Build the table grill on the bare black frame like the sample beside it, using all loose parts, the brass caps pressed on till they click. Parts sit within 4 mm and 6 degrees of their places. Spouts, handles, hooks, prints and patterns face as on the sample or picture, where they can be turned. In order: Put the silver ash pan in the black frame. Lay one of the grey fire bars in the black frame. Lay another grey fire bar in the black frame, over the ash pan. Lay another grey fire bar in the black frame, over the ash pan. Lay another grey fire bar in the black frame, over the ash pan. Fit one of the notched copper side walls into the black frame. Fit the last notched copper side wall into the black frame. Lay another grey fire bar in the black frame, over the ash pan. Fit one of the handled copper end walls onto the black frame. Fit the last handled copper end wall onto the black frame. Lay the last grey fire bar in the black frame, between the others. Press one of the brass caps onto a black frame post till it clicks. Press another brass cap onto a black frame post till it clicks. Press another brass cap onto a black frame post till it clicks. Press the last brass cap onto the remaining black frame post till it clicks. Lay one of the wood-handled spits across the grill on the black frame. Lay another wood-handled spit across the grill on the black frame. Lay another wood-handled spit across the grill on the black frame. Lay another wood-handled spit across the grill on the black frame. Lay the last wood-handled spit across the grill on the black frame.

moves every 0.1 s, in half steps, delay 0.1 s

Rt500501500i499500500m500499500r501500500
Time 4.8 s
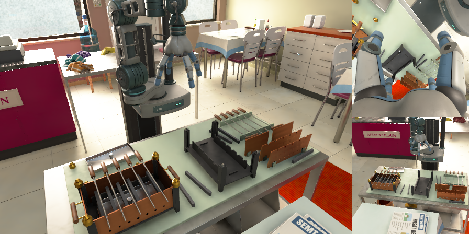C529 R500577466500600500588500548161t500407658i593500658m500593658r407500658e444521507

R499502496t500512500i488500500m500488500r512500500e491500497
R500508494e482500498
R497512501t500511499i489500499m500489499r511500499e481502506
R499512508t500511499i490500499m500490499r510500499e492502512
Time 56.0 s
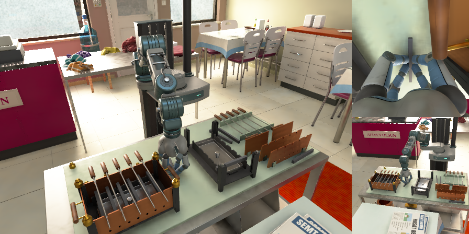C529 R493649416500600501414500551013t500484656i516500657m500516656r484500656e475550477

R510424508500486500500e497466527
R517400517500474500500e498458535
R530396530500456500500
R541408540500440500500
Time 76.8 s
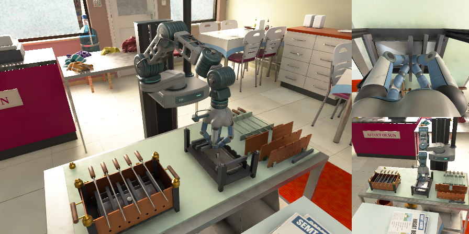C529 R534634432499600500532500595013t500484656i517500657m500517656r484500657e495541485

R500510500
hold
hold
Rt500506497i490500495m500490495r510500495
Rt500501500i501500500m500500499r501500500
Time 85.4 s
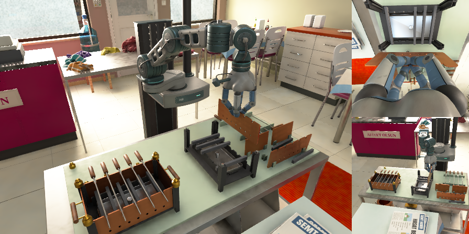C529 R552603436503600501532498595003t500490657i510500657m500512656r488500657e500546480

R500500500500500500500i476498483r525498484
Ri476498483r525498484
Ri476498484r525498484
R499498502i476498484r525498484
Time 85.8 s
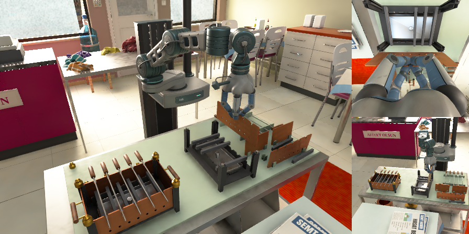C529 R551603436503600501532498595003t500490657i510500657m500512656r488500657e500546480

Ri476498483r525498484
R500500500i476498483r525498484
R500510500497500501500i476498483r525498484
R500520500495502502500i476498483r525498484
R500524500i476498483r525498483
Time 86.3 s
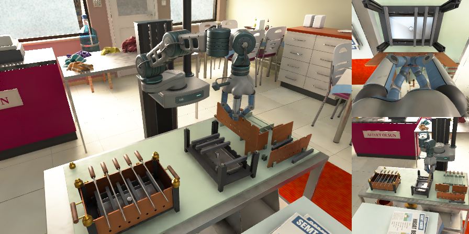C529 R551606436502600499533500594003t500490657i510500656m500512656r488500657e500550480

R500526500i476498483r525498483
R499526502i476498483r525498483
R499528502i476498483r525498483
R500542500i476498483r525498484
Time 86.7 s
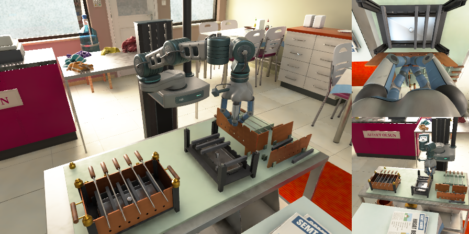C529 R551612436501600499533501594003t500490657i510500656m500512656r488500657e500557480

R501558498i476498483r525498483
R500564500i476498483r525498483
R500558500i475498483r525498484
R501544498i476498483r524498484
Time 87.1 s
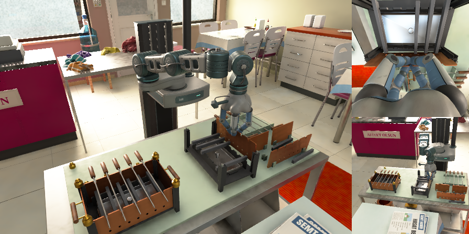C529 R551625436501600499533501594003t500490657i510500656m500512656r488500657e500570479

R500526500i476498483r525498484
R499508502i476498483r525498483
Ri476498483r525498483
Ri476497483r525497483
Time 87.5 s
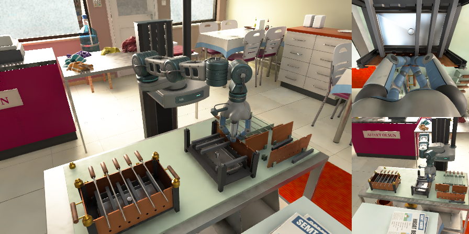C529 R551629436502600499533501594003t500490657i510500656m500512656r488500657e500573479

Ri476497483r525497483
Ri476497483r525497483
Ri476497483r525497483
Ri476497483r525497483
R500500500i476497483r525497483
Ri476497483r525497483
Ri476497483r525497483
Ri476497483r525497483
Ri476497483r525497483
R499502502t500508496i487498493m500489494r513498493
Rt500499500i500500501m500501500r499500500
Rt500498500i502500500m500502500r498500500
R500502500t500496500i504500500m500504500r496500500
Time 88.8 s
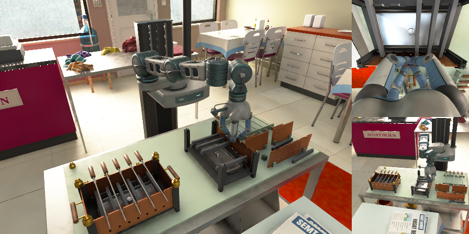C529 R551629436502600499533501594006t500488657i512500657m500513656r487500657e500574479

Rt500491500i508500499m500508500r492500500
Rt500490500i510500500m500510501r491500500
Rt500493500i507500500m500506501r494500500
Rt500498500i503500500m500501500r498500500
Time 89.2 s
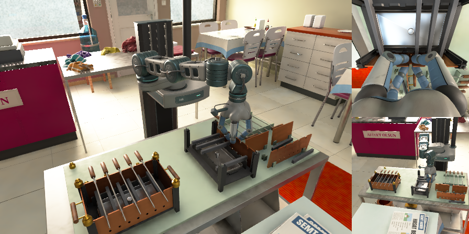C529 R551629436502600499533501594024t500479657i520500657m500522657r479500657e500574479

R500490500m500499500r501500500
R502476501500502500500
R517458500500514500500t500499500i501500500m500500501r500500501
R545446499500534500500m500501500
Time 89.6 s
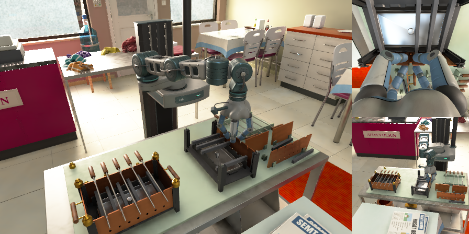C529 R552626436502600499535501594025t500478657i522500657m500522657r478500657e501569479

R569454497500552500500r499500500
R582476495502564501500i500500501
R587492494502568501500
R591498494500570500500
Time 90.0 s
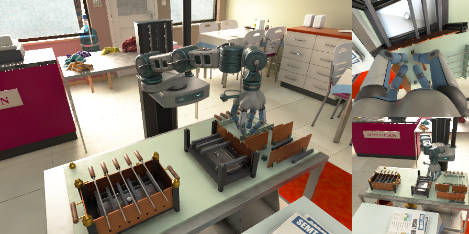C529 R567618435501600500569499573027t500477657i523500657m500523657r478500657e514561477

R591500494498570499500
R591500494498570499500
R589500493500570500500
R591498496500570500500
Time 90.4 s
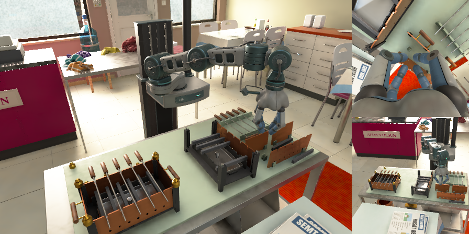C529 R586618434500600500596500529027t500477657i522500658m500523657r477500657e531560477

R587500494498566499500
R582502495498562499500
R564512493500548500500
R540526495500530500500e542486506
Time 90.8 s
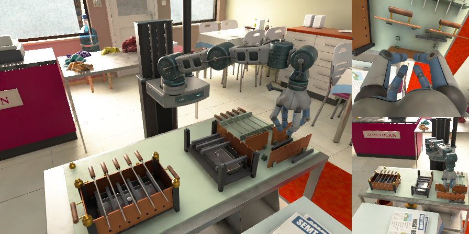C529 R603618433500600500598500482027t500477657i522500658m500523657r477500657e550564478

R517530495498514499500e514464507
R503514499e504476506
R502506501e501490504
hold
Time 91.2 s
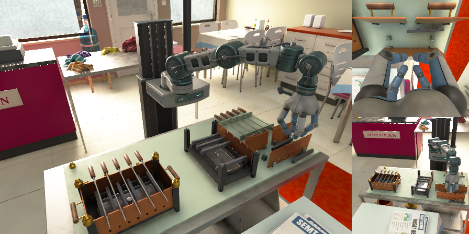C529 R607623432500600500596500472027t500477657i522500658m500523657r477500657e552559479

R500500500500500500500
hold
hold
R500514500
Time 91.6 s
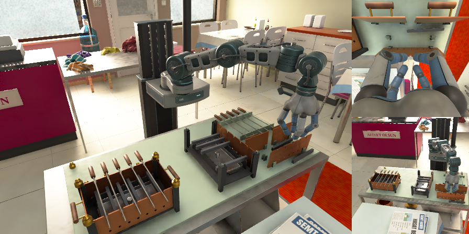C529 R607623432500600500596500472027t500477657i522500658m500523657r477500657e552559479

R500528500
R503544499
R502552501
R500544500
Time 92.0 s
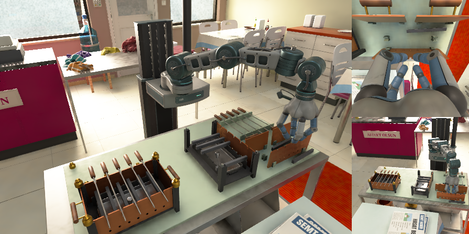C529 R608630432500600500596500472027t500477657i522500658m500523657r477500657e552562478

R500530500
R500514500
hold
hold
